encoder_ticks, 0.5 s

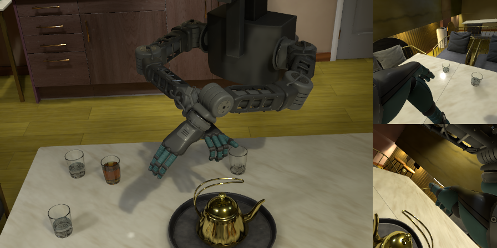R joints 92 1 -90 66 73 -27 17, 631 242 273, 30 36 -88, 45 76 47, 0, tips 65 96 80, 23 80 105, 5 84 111, -13 78 105. L joints 93 24 -69 44 -94 65 -157, 777 173 341, -1 -42 -91, -100 6 -1, 96, tips 15 12 123, 21 -106 124, 4 -106 125, -13 -107 122. Torso joints 231. Camera 1611 869 1122, -68 -51 -52, -58 82 -4
3093,2059,1019,2803,2877,1741,2240,0,65,96,80,23,80,105,5,84,111,-13,78,105,3108,2318,1264,2549,975,2785,260,96,15,12,123,21,-106,124,4,-106,125,-13,-107,122,231

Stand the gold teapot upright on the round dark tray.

done
